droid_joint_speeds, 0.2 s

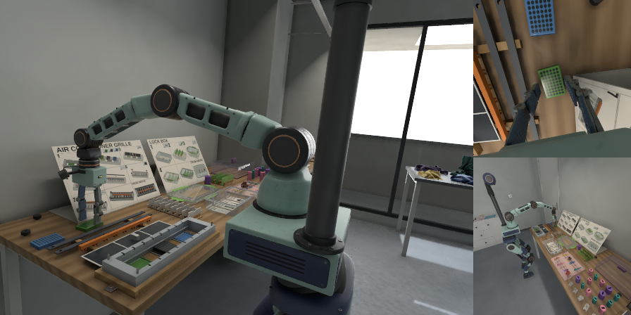R joints -2 71 6 48 -7 61 89, 704 52 801, 0 0 -100, 99 14 0, 57. Torso joints 358. Base. Camera -138 610 1211, 44 -88 -17, -88 -46 8

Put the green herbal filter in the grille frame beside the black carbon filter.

[-0.01, 0.10, -0.01, -0.05, 0.00, -0.05, 0.00, 0.59, 0.000, 0.000, 0.000, 0.00]
